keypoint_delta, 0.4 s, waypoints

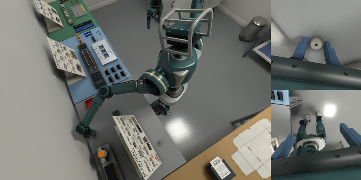R 103 652 854, 0 100 0, 65 0 76, 110. L -401 1119 162, 0 100 0, 98 0 -21, 40. Base. Camera 2004, -4 90 44, 100 5 0

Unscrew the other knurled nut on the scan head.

R500500500 L522442491500499500500500500 B500500500
